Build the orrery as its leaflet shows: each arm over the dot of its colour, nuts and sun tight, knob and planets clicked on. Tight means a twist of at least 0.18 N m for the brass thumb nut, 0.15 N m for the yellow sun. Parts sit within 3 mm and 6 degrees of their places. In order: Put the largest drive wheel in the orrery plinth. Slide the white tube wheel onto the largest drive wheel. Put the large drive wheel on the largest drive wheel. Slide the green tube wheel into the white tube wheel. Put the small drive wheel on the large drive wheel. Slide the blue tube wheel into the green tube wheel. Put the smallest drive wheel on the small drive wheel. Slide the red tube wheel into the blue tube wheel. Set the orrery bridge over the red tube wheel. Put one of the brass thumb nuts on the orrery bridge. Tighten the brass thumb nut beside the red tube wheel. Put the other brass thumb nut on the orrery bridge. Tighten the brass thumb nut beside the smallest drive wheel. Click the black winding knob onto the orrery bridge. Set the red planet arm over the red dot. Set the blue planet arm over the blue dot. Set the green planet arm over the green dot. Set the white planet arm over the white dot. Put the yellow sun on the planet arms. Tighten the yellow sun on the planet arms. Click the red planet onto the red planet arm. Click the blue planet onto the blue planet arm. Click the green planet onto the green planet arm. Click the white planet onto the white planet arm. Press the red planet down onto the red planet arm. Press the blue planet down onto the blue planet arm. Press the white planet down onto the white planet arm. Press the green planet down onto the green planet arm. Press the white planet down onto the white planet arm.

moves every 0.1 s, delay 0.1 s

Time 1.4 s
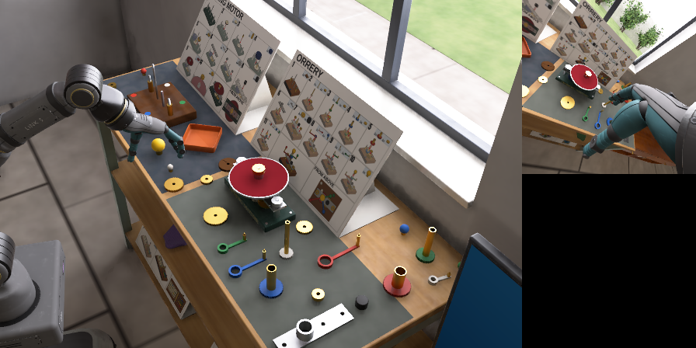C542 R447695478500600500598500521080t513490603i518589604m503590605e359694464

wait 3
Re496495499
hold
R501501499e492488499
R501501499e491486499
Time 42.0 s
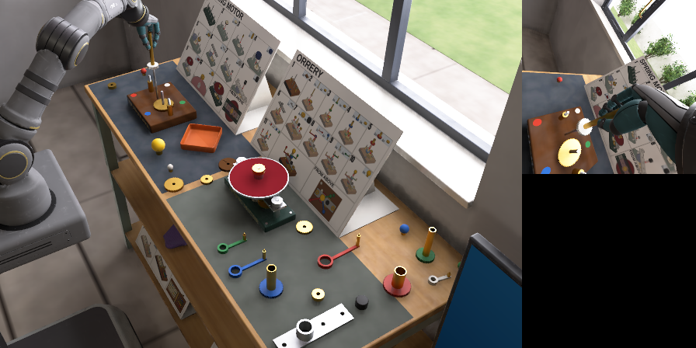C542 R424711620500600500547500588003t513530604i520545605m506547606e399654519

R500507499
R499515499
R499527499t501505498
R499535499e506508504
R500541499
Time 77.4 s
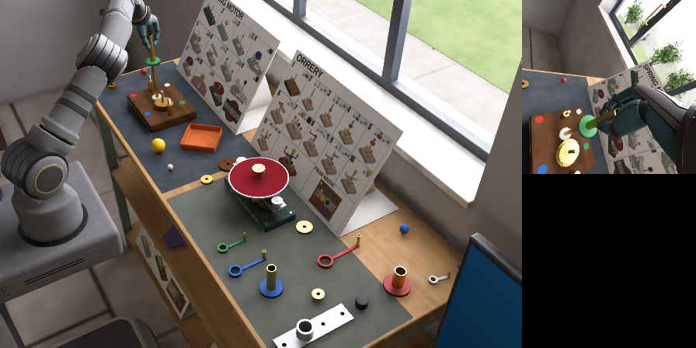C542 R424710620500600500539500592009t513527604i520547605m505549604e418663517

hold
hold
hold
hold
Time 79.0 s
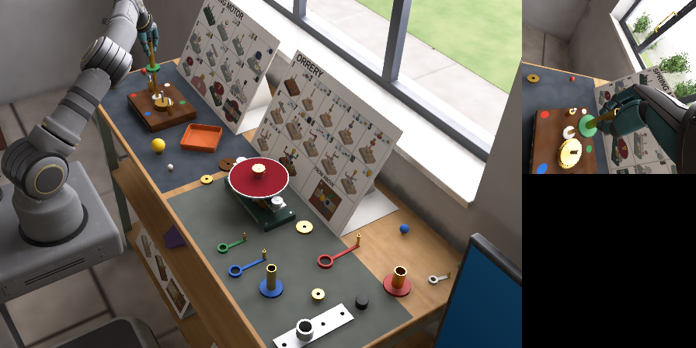C542 R423716620500600499535501594009t513527604i520547605m506550605e420664516

R501499500501506500500
R502499499501481500500
R502502499501477500500
R501502499501486500500
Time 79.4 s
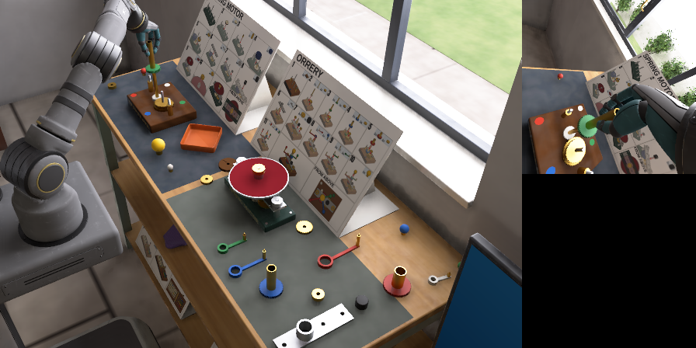C542 R423716620500600499546501589009t513527604i520547605m506550605e415662518

hold
hold
hold
hold
R501508499
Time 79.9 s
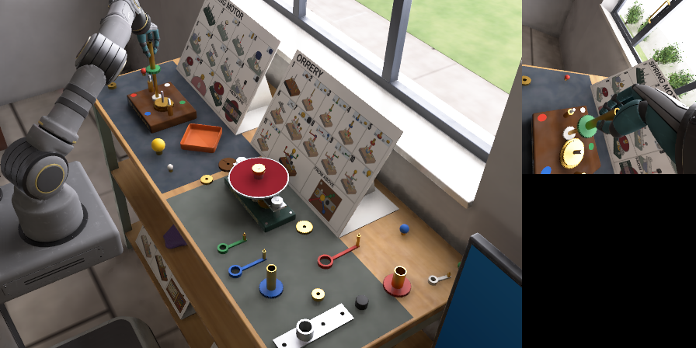C542 R423717620500600500538500592009t513527604i520547605m506550605e418662517

R501517499
R501530499
R501539499
R501544499
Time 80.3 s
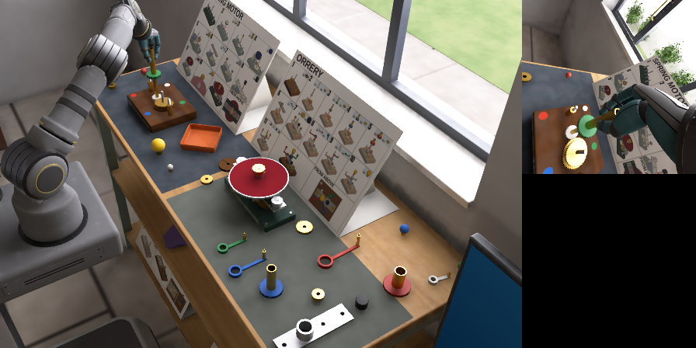C542 R423723620500600500539500592009t513527604i520547605m506550605e418663517

R501545499
R500538499
R500529499e503511505
R500517498
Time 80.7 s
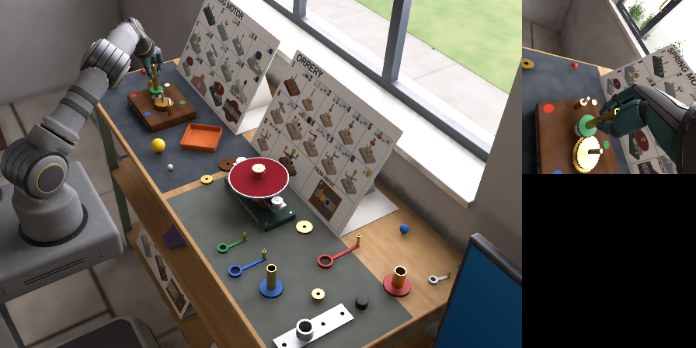C542 R423736620500600500538500592009t513527604i520547605m506550605e419667519

R501508499
hold
hold
hold
Rt500504499i499498499m500498499
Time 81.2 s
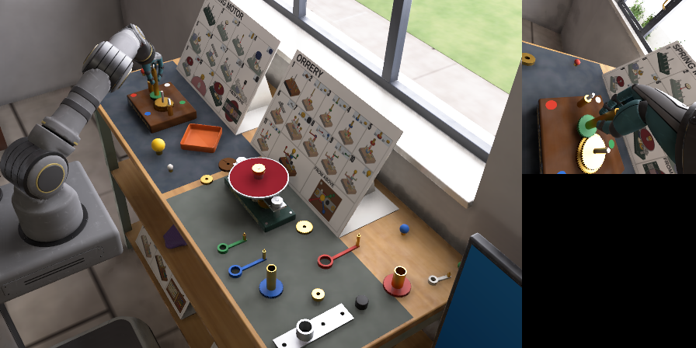C542 R423740620500600500538500592009t513527604i520547605m506549605e420669520

Rt499500500i500499500m500499500
Rt500499500i500501500m500501500
Rt500499500i500502500m500502500
Rt500498500i500503500m500503500
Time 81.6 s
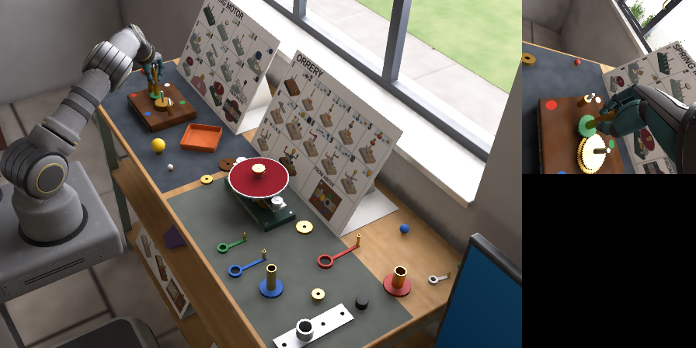C542 R423740620500600500538500592011t513525604i520548605m506550605e420669520

Rt500498500i500503500m500503500
Rt500495500i500508500m500506500
Rt500496500
Rt500499500
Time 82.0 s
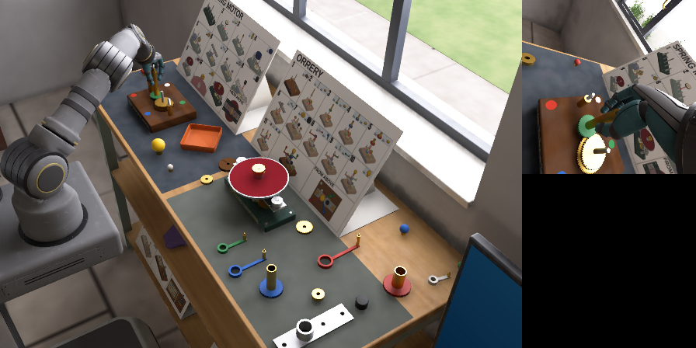C542 R423740620500600500538500592020t512522604i520554605m506555605e420669520

hold
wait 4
R502489498t500495500i500505500m500505500
R504477497t500489500i500511500m500511500
R512461493t500487500i500513500m500513500
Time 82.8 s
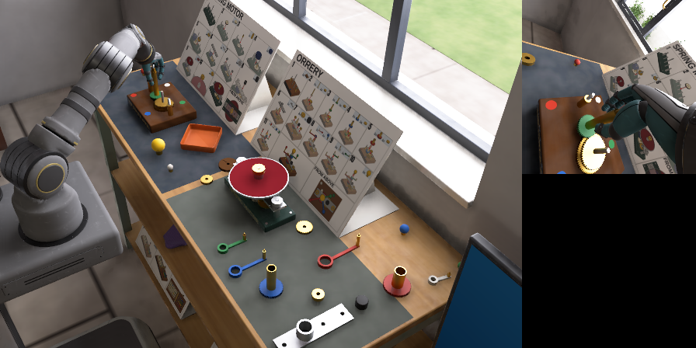C542 R423739620500600500538500592025t512521604i520558605m506559605e420669520

R522451488
R535449481
R545453475
R553462470
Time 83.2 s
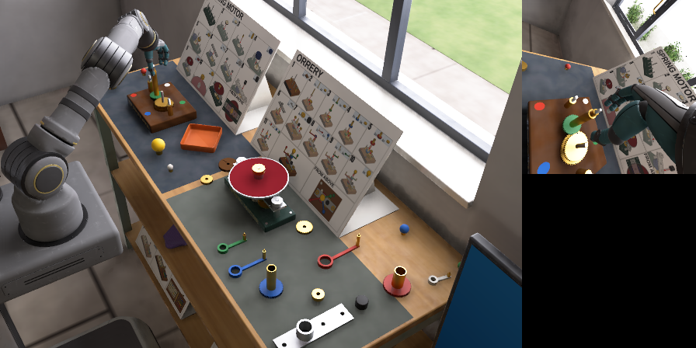C542 R427728618500600500539500592049t512509604i520570605m506571605e421663515

R558469466e523491468
R560477462e524494466
R561482459e524497465
R561488457
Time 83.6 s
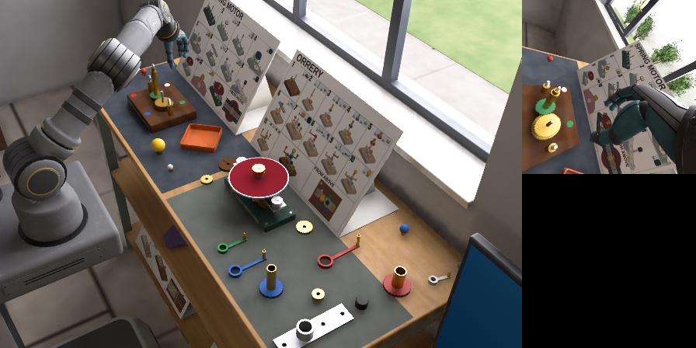C542 R446715608500600500538500592051t512508604i520571605m506571605e428659505

R560492455
R559496453
R557499451
R555502449
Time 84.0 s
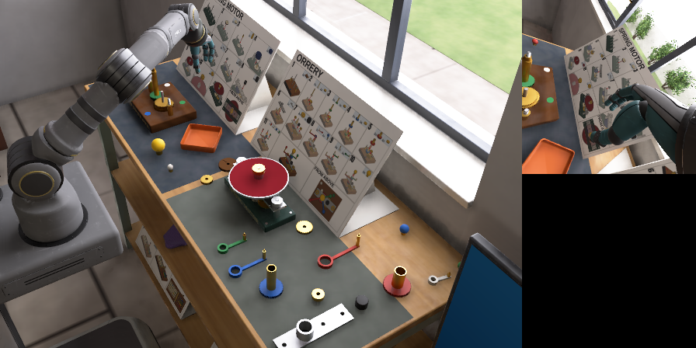C542 R465712594500600500538500592051t512508604i520571605m506571605e435659493

R553504448e517508464
R552506446e516510464
R550508445e515512464
R548510443e512512465
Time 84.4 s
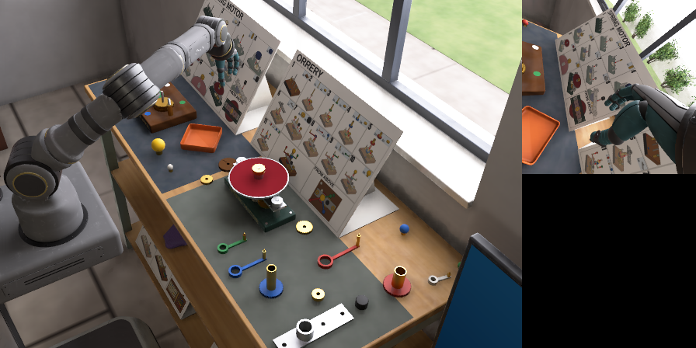C542 R482713578500600500538500592051t512508604i520571605m506571605e440661482

R546512442e511514465
R544514440
R542515439
R539517438
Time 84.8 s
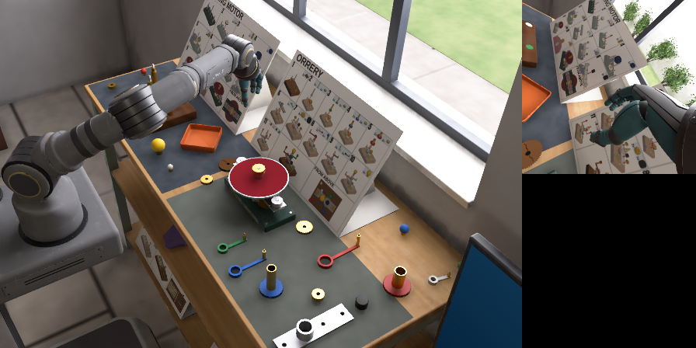C542 R497717559500600500538500592051t512508604i520571605m506571605e444665471

R537518438
R534520438
R533521437e503521470
R530524436e502522471
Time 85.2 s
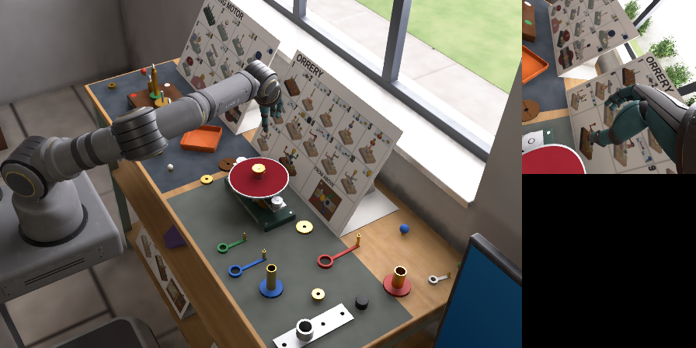C542 R508722542500600500538500592051t512508604i520571605m506571605e446670461

R528526436e502525472
R526528436
R524530437
R522534437
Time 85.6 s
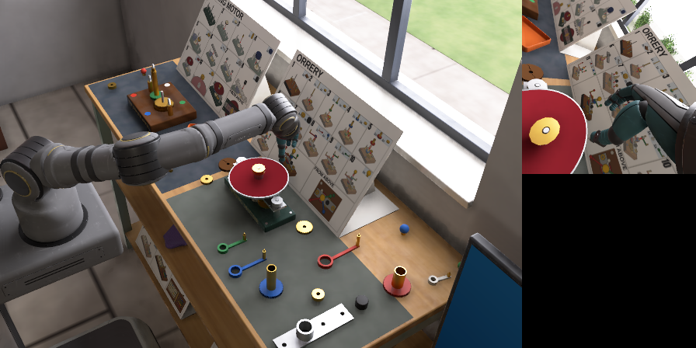C542 R518729522500600500538500592051t512508604i520571605m506571605e446678451

R520537439
R517542443
R514545450
R509543464
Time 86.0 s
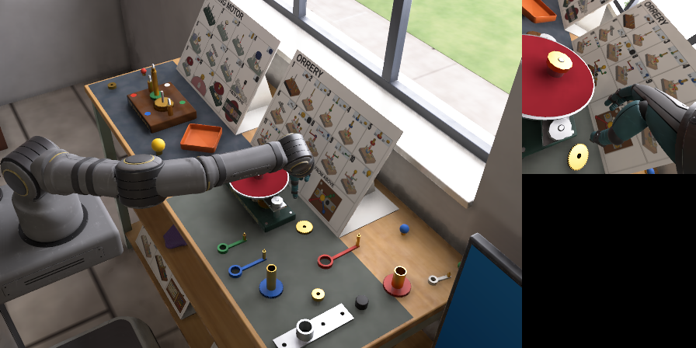C542 R526742500500600500538500592051t512508604i520571605m506571605e446686446

R505537477
R502524489
hold
R501504499
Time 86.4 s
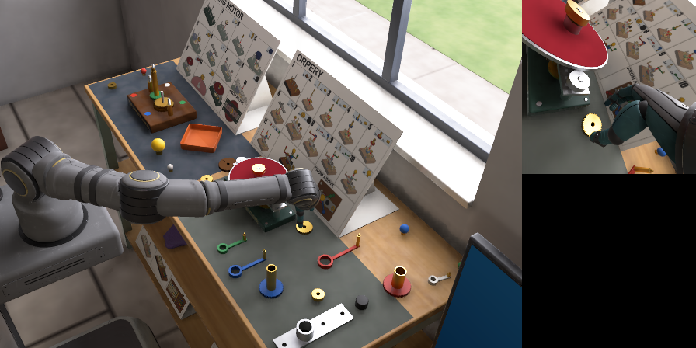C542 R528754490500600500539500592051t512508604i520571605m506571605e447694444

hold
hold
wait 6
R499500501
hold
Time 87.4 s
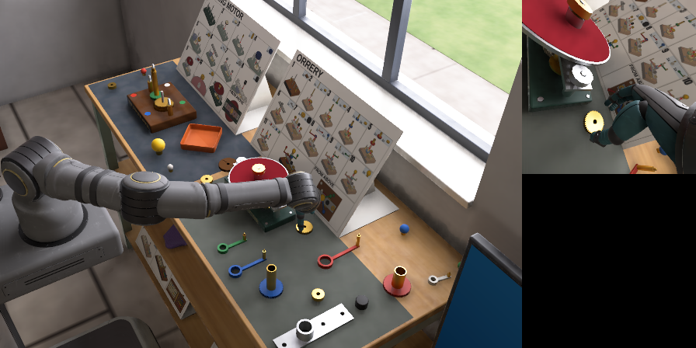C542 R528755490500600500539500592051t512508604i520571605m506571605e447694444

hold
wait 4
R500506500
R500513499
R500519499
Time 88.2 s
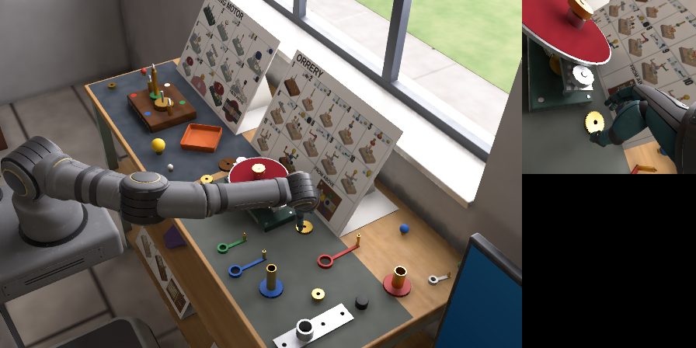C542 R528756490500600500539500592051t512508604i520571605m506571605e447694444

R500519499
R499513500
hold
R500502500
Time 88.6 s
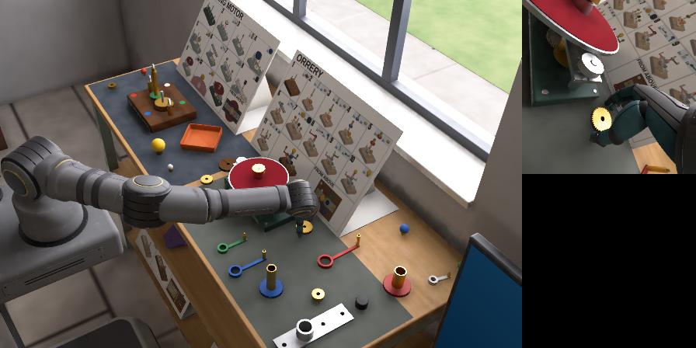C542 R528761490500600500539500592051t512508604i520571605m506571605e447697445

hold
Rt500504500i500497500m500497500
Rt500506500i500495500m499495500
Rt500506500i500495500
Rt500505500i500495500m500495500
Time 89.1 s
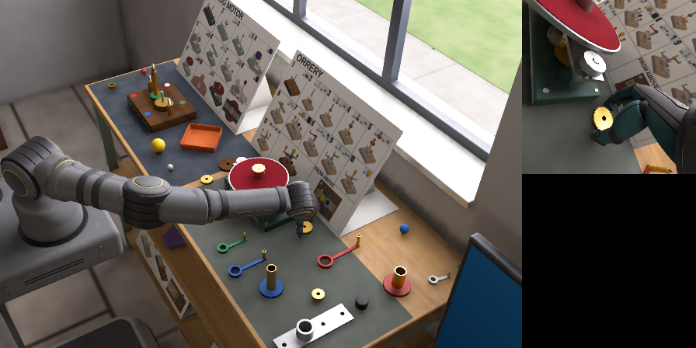C542 R528762490500600500539500592046t513511604i520569605m506570605e447697445

R500500500t500504500i500495500m500495500
Rt500504500i500495500m500495500
Rt500504500i500495500m500495500
Rt500499500i499500500m500495500
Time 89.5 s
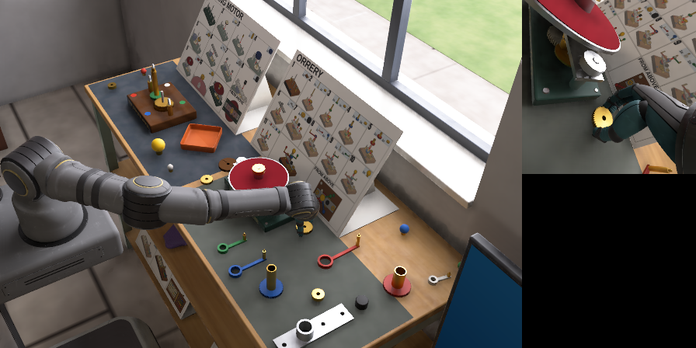C542 R528762490500600500539500592036t513515605i520563605m505564605e447697445

Rt500502500i500499500m500499500
Rt501508499i500496499m500498499
Rt501514498i500494499m500496499
Rt501515497i499493499m500494498
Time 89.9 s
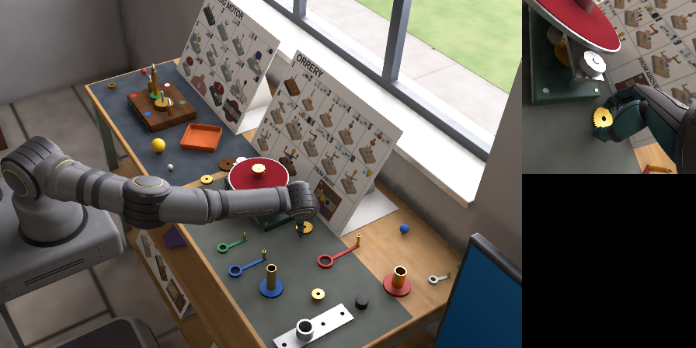C542 R528762490500600500539500592034t513515605i520562605m505562605e447697445

Rt501515497i499492499m500493498
hold
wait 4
R500491500e498498497
R499479501e499492496
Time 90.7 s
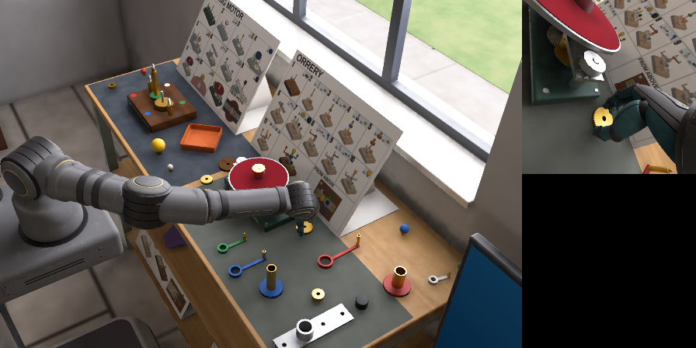C542 R528762490500600500539500592032t513517605i520561606m505562605e447697445

R497461504500501500500e497481493
R493448509
R487441516500502500500
R481440523500503500500
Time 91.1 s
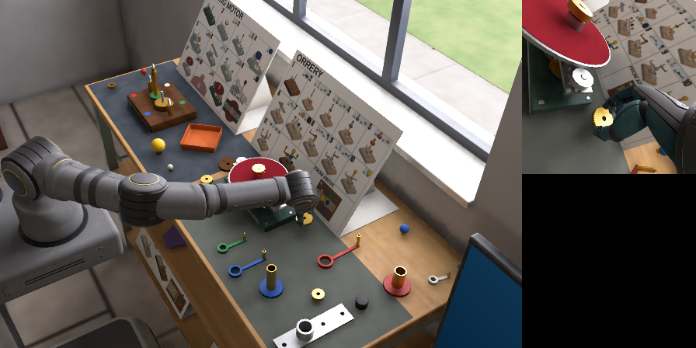C542 R527753491500600500539500592032t513517605i520561606m505562605e446693443

R473444532500505500500
R468451538500506500500
R463460544500506500500e484458499
R460467548500507501500e484460504
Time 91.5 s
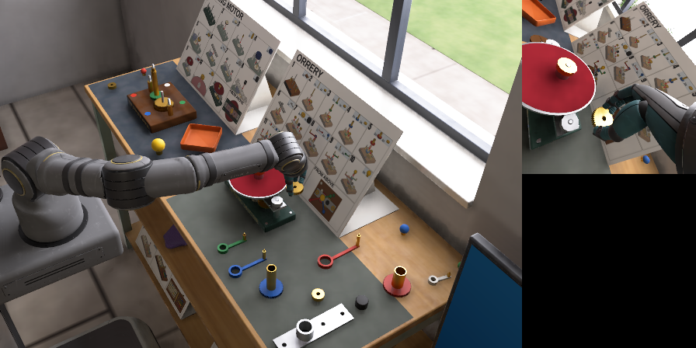C542 R520734499500600500543500590032t513517605i520561606m505562605e442678440

R458474551500507501500
R457480553500508501500
R456485554500508500500
R455489555501508500500
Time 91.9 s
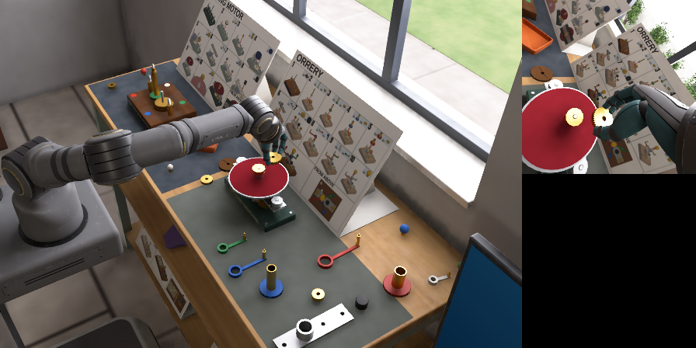C542 R507725515500600499550501586032t513517605i520561606m505562605e437665443

R455493555501508500500
R454496555501508500500
R455499555500508500500e482469542
R455500555500508500500e481473545
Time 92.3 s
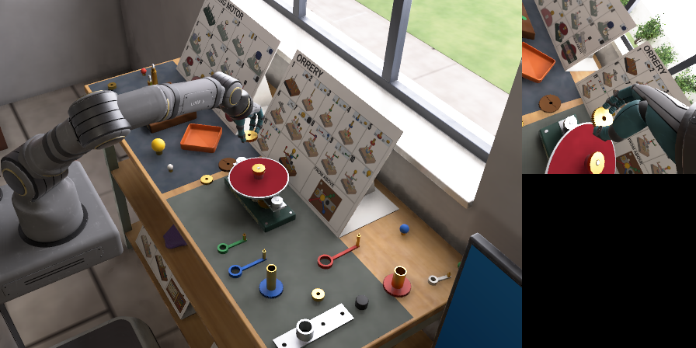C542 R493722533500600500558500581032t513517605i520561606m505562605e431652453

R455502555500508500500e481477548
R455503555500508500500e479481550
R455505554500508500500e480485550
R455506554501508500500
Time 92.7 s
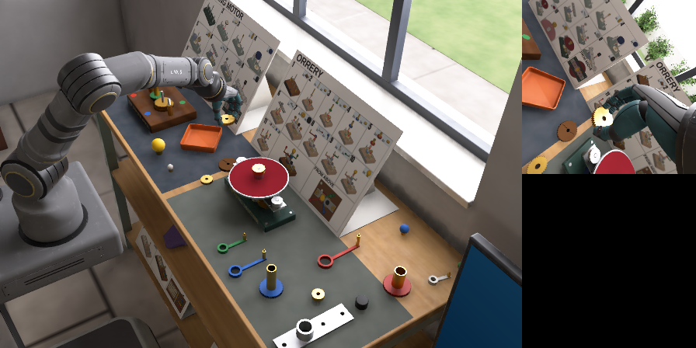C542 R479723550500600499565500576032t513517605i520561606m506562605e425644468

R455508554501508500500
R455509554501508500500
R456510555500508500500
R456511555500508500500
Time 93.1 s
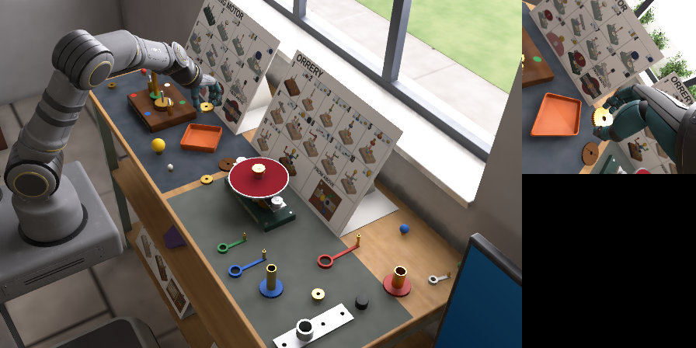C542 R464726568500600500571500570032t513517605i520561606m506562605e420642483

R456513554500508500500
R455514554501508500500e498521544
R455515554501508500500
R456516553501507499500
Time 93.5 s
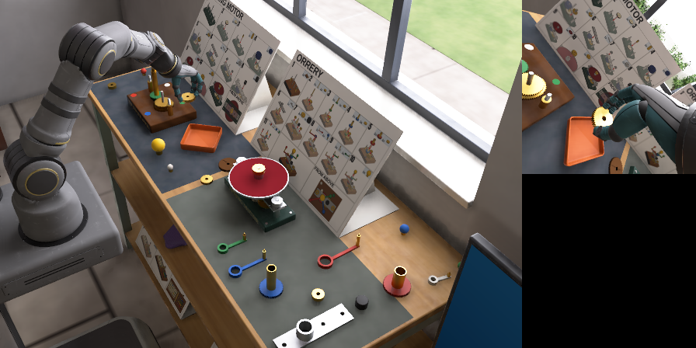C542 R450730585500600499577501563032t513517605i520561606m506562605e419647498

R457516552500507499500
R460516549500507499500
R466515541501506500500t502514497
R474513530501505500500
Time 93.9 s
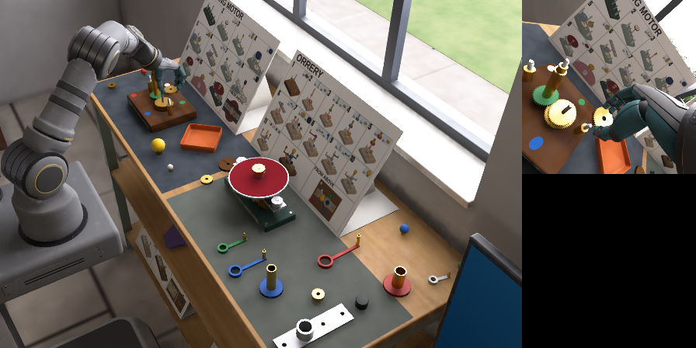C542 R436735602500600499582500557032t513517605i520561606m506562605e416657513

R484508518
hold
hold
hold
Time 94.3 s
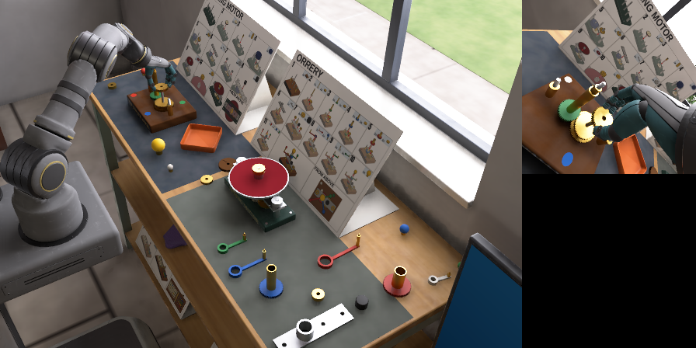C542 R429739610500600500585500553032t513517605i520561606m506562605e412663521

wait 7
R501499499
hold
hold
hold
hold
hold
R501500499
R501502499
R501505498
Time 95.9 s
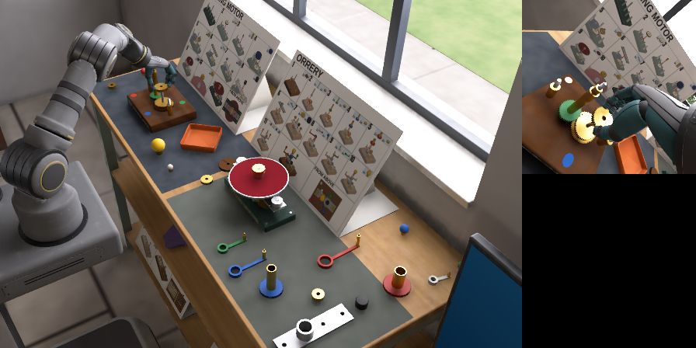C542 R429739610500600500585500553032t513517605i520561606m506562605e412663521

R501506499
R500507499
R500507499
R500507499
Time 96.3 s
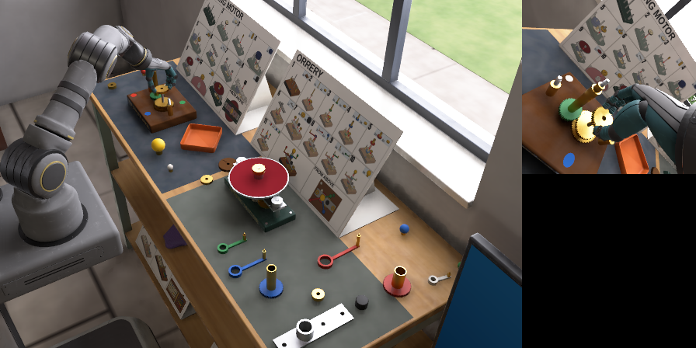C542 R429741610500600500585500553032t513517605i520561606m506562605e412664521

R500507499
R501507499
R501507499
R501507499
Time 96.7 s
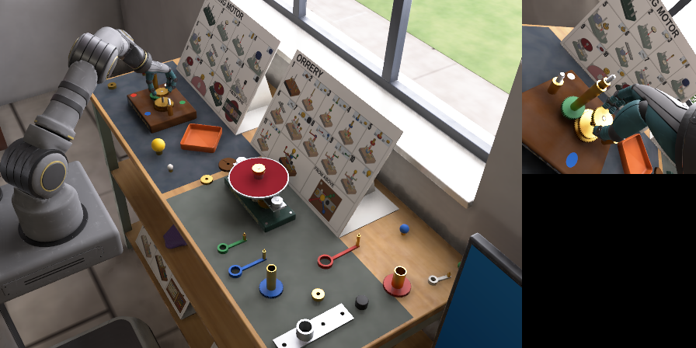C542 R429743610500600500585500553032t513517605i520561606m506562605e412665521

R501507499t501514497i498491498
R500507500
R500507500
R500507499
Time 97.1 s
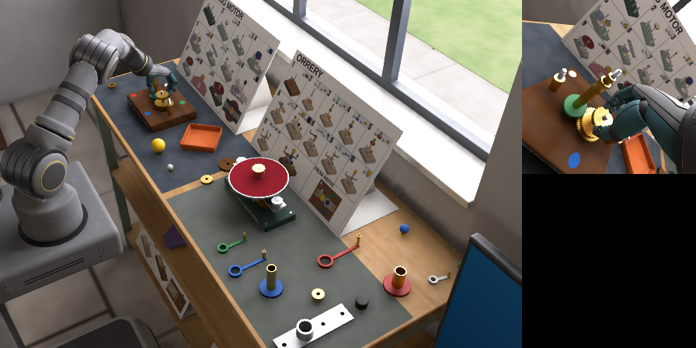C542 R429746610500600500585500553032t514517605i520561606m505562605e412666522

R501507499
R501507499e504505501
R501507499
R501506499
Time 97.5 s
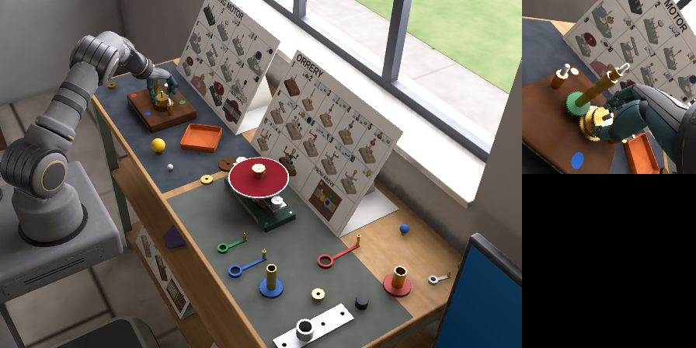C542 R429748610500600500585500553032t513517605i520561606m505562605e412667523

R500504499
Rt500514497i499492498m500494499
hold
hold
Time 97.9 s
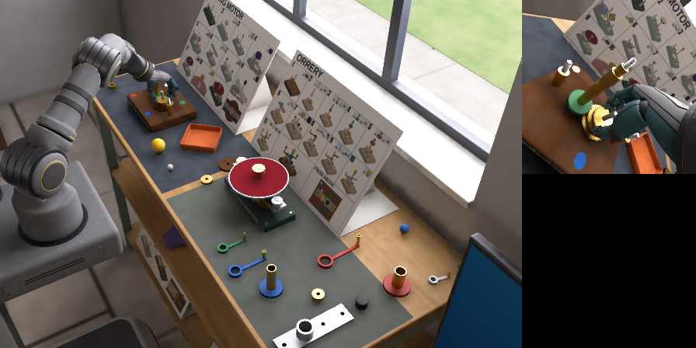C542 R429750610500600500585500553032t513516605i520561605m505562605e413668523

R501500499t500512498i499493499m500495499
Rt500504500i500497500m500498500
Rt500499500i500501500m500501500
Rt500499500i500501500
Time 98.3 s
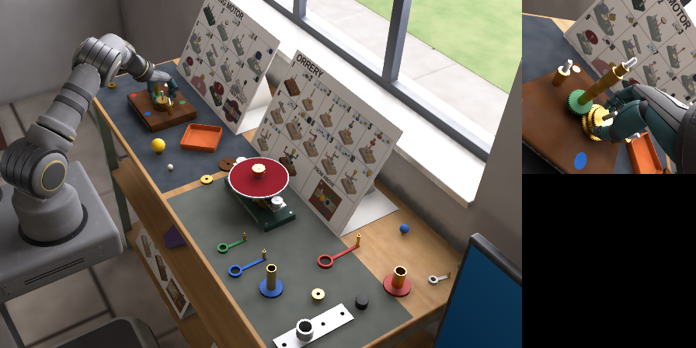C542 R429750610500600500585500553033t513516605i520561606m505562606e413668523

Rt500499500i500502500m500502500
Rt500498500i500502500m500503500
Rt500496500i500505500m500505500
Rm500505500
R500499500
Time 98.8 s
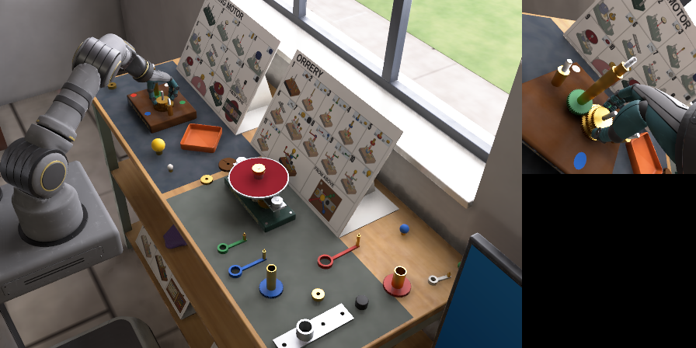C542 R429750610500600500585500553041t513512605i520566606m506567606e413668523

Rm500501500
Rm500499500
hold
Rt500501500
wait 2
R501489498
R502478495t500502500i500497500m500497500
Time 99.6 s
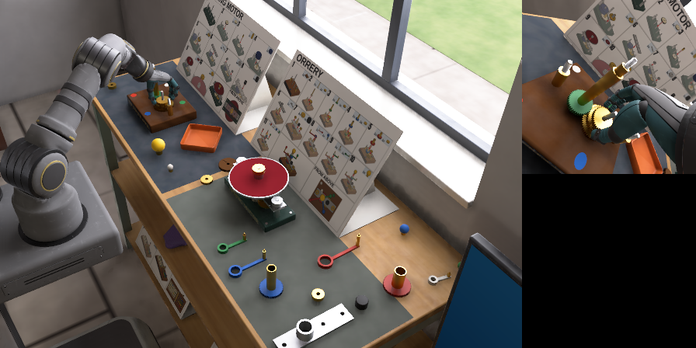C542 R429750610500600500585500553044t513511605i520567606m506567606e413668523

R507464486500502500500i500499500m500498500
R513457474500503500500t500507499i500496499m500496499
R520458460500505500500t500500499i500499500m500499500
R524463449500506500500t500505499i500496499m500496499
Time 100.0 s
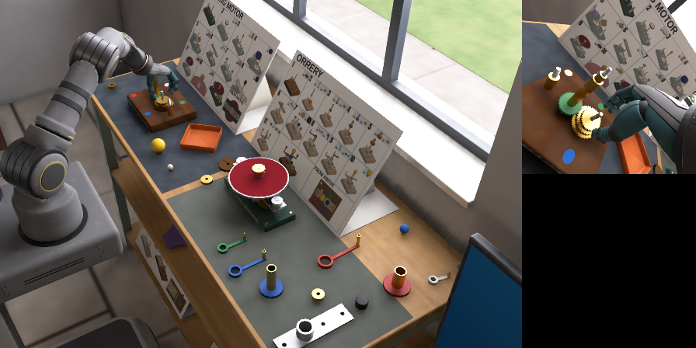C542 R431741607500600500585500552039t513514605i520565605m506565605e414662519

R528471441499507500500t499500500i500499500m500499500
R530478437499508500500t500504500i500498500m500498500e498464453
R531484434499508501500t500499500i500501500m500501500
R531488433499508501500
